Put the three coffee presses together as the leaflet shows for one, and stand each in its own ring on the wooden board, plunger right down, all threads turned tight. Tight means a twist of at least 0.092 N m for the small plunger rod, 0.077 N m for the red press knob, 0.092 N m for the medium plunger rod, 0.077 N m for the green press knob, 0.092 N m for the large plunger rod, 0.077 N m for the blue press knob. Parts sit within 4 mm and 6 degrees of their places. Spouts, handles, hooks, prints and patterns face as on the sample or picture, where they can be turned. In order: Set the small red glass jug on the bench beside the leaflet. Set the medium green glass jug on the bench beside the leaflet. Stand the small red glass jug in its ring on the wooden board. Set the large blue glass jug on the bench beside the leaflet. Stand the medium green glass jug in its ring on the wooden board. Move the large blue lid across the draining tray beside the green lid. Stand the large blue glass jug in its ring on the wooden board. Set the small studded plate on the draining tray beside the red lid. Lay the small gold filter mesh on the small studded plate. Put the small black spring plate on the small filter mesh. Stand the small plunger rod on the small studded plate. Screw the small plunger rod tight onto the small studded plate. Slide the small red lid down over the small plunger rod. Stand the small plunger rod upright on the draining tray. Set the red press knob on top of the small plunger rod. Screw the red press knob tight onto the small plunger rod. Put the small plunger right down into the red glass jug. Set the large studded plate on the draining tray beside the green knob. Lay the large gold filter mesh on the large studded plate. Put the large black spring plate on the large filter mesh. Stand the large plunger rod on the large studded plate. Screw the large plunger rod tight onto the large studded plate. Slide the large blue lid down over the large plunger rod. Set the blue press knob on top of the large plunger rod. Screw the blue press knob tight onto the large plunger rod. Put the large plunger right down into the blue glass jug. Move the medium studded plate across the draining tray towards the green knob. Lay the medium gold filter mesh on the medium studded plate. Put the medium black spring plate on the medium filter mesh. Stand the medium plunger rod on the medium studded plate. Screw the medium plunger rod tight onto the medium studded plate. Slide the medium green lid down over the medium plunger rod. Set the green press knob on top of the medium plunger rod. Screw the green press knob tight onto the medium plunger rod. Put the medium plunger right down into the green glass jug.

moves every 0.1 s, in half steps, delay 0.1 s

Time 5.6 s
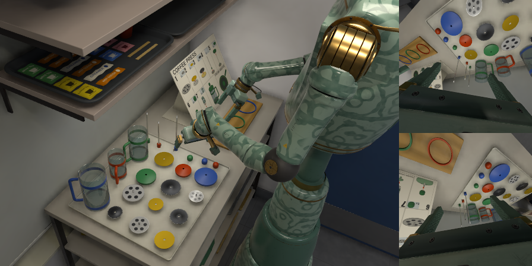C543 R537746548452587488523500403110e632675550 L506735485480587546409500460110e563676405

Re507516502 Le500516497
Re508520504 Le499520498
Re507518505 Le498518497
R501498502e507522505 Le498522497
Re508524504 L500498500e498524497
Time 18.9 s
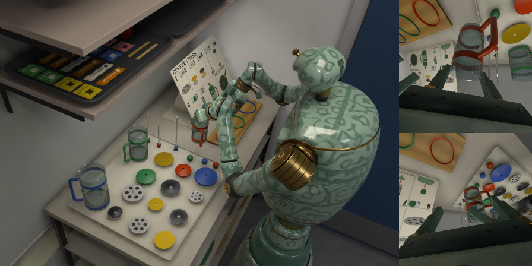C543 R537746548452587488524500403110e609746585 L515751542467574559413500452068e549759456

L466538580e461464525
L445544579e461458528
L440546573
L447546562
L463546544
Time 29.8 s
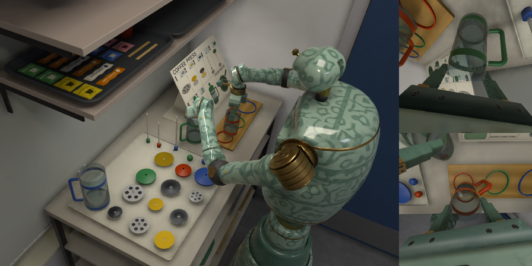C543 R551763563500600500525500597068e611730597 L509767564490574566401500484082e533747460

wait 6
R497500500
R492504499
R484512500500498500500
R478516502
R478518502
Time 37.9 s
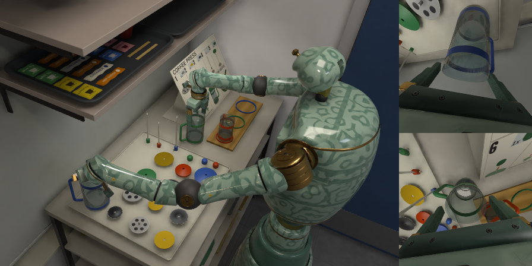C543 R510769561500600500556500583104e579730576 L416759463467574559413500451110e505726418

hold
hold
hold
R502500499500500500493 L502500499500500500493
R502500499500500500504 L502500499500500500504
hold
hold
R500500500
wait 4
R500490500 L500490500
R500478500 L500480500
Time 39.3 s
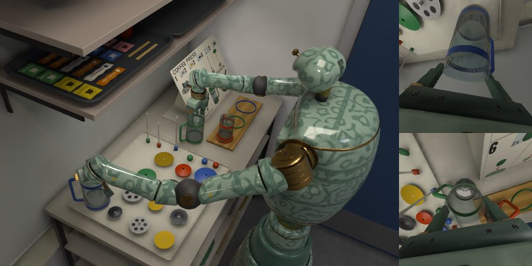C543 R510769561500600500556500583082e579730577 L417759463468574559413500451096e505726418

R502460503500504500500 L504460499
R511448507500508500500 L514448499
R523436520501520502500 L538448500
R534434534501536502500 L562460502
R550434550500550500500 L588472502e540564451
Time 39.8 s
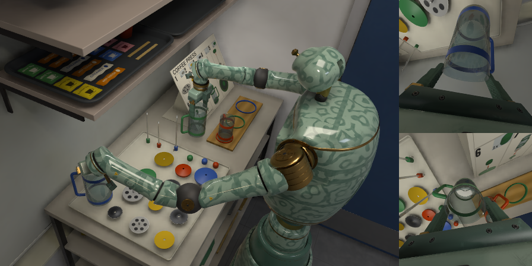C543 R513758564500600500564500577082e579723581 L421750463468575558413500451096e506727415

R560434560498560501500 L605480504
R564434565500564500500 L612484503
R565434566500566500500 L613484505
R565434563500566500500 L610486513
R565434563501566502500e567446539 L605488524
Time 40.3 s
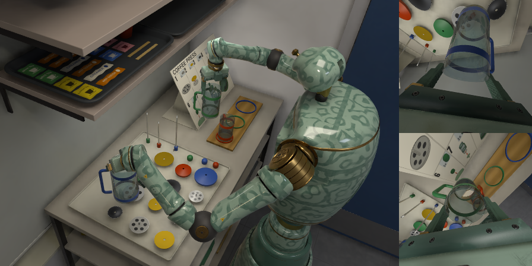C543 R528741579500600500595500531082e593707597 L448745464467575558413500451096e518741400

R562440563501566502500 L594492545e525522490
R561450559500566500500 L585494563e514522514
R556482542500566500500 L579496578
R551522523500566500500 L576498583
R547560504500566500500 L572496586e497516548
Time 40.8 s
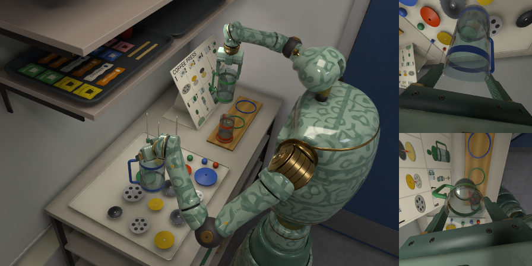C543 R544731593500600500596500472082e610696605 L471744479467575558413500451096e523746398

R544584491500566500500 L573496583e499518557
R542592485500562500500 L574498584
R539584485500556500500 L573498583
R530564489500544500500 L573496583503502500500e503512572
R519542492500530500500 L573496583e508512578
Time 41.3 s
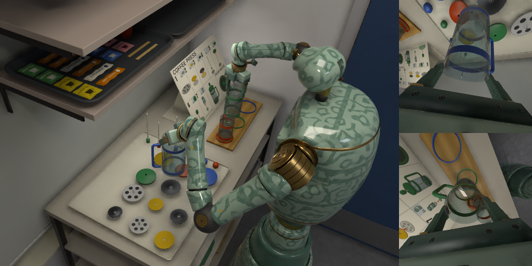C543 R554753590500600500567500425082e623702607 L490744501467575558413500451096e522749413

R510518497500514500500 L574496584e510508581
L573496583e513504581
L573498583
L573498583
L563500583
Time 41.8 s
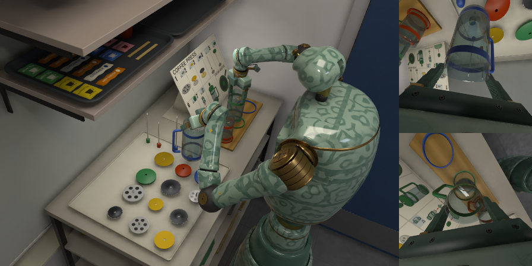C543 R556757590500600500559500419082e625704607 L509744523467574558413500452096e525752434

L548502584
L517508586
L488514588
L464520590
L452522588
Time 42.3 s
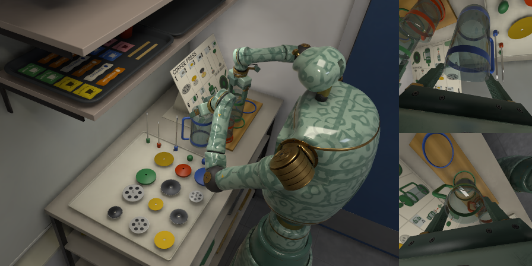C543 R556757590500600500559500419082e625704607 L514747547468574559412500452096e529748453

L452524581
L459526571
L470532546
L483536524
L492534506
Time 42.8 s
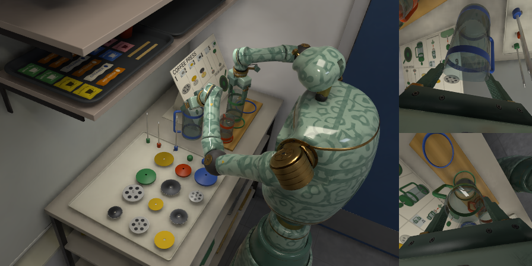C543 R556757590500600500559500420082e625704607 L504755565467574559412500452096e529739464

L499526498
L499516496
L500508497
hold
hold
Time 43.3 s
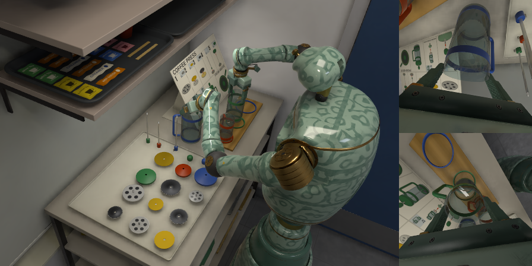C543 R556757590500600500559500420082e625704607 L504761566468574559412500452096e530740464

hold
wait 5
R506502501
R508508504500502500500
R515516509
R517520512
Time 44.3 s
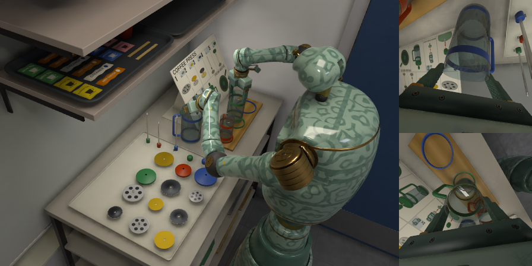C543 R557758591500600500559500419082e626704607 L504761566467574559412500452096e530740464

R516522508
R508520504
R503520500
R502516499
R502512499
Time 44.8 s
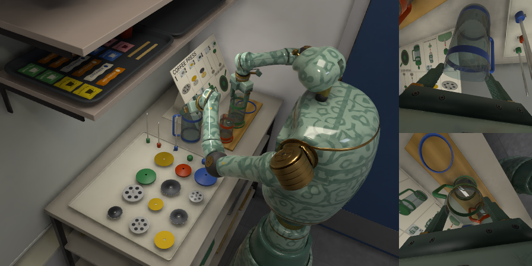C543 R559765593500600500559500419082e629706607 L504761566468574559412500452096e530740464

R502506499
hold
hold
R502504499500500500516 L500500500499500498514
hold
R500502500
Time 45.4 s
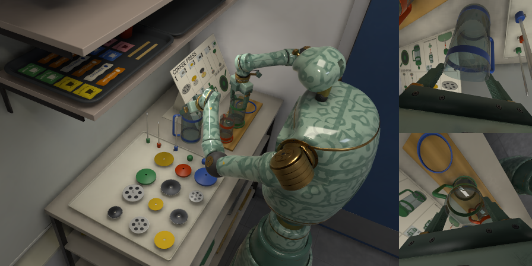C543 R559766592500600500559500419093e630707607 L504761566468574559412500452108e530740464

hold
R502492499 L502494496
R502484499 L504486492
R496470498 L506474485
R491456495500498500500 L511462476
